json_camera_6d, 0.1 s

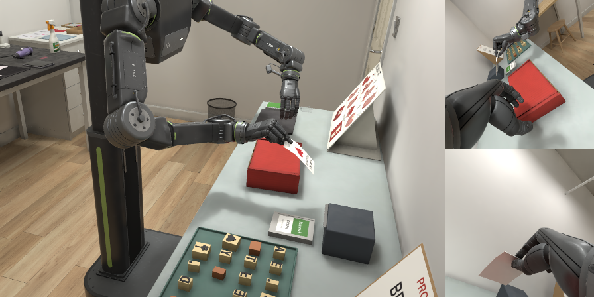R 181 -19 1079, 83 56 4, 44 -61 -66, 0, tips 12 33 104, 14 41 105, 5 38 53, -9 35 47, -18 35 43. L 210 -121 1365, -5 90 44, 10 -44 90, 35, tips 12 -15 105, 18 -64 105, 3 -63 105, -10 -64 102, -23 -65 92. Base. Camera 1430, 5 -90 -44
{"right": {"position": [0.181, -0.019, 1.079], "rotation": [0.348, -0.566, 0.748, 0.438, -0.607, -0.663], "gripper": 0.000, "thumb": [0.012, 0.033, 0.104], "index": [0.014, 0.041, 0.105], "middle": [0.005, 0.038, 0.053], "ring": [-0.009, 0.035, 0.047], "little": [-0.018, 0.035, 0.043]}, "left": {"position": [0.210, -0.121, 1.365], "rotation": [-0.994, -0.091, 0.063, 0.097, -0.435, 0.895], "gripper": 0.035, "thumb": [0.012, -0.015, 0.105], "index": [0.018, -0.064, 0.105], "middle": [0.003, -0.063, 0.105], "ring": [-0.010, -0.064, 0.102], "little": [-0.023, -0.065, 0.092]}, "base": [0.000, 0.000, 0.000]}

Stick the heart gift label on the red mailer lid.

{"right": {"position": [0.162, -0.047, 1.140], "rotation": [0.326, -0.570, 0.754, 0.439, -0.615, -0.655], "gripper": 0.000, "thumb": [0.014, 0.043, 0.101], "index": [0.015, 0.037, 0.103], "middle": [0.005, 0.037, 0.054], "ring": [-0.009, 0.035, 0.047], "little": [-0.018, 0.034, 0.043]}, "left": {"position": [0.211, -0.121, 1.365], "rotation": [-0.994, -0.091, 0.063, 0.097, -0.436, 0.895], "gripper": 0.035, "thumb": [0.012, -0.016, 0.105], "index": [0.018, -0.064, 0.105], "middle": [0.003, -0.063, 0.105], "ring": [-0.010, -0.065, 0.102], "little": [-0.023, -0.065, 0.092]}, "base": [0.000, 0.000, 0.000]}
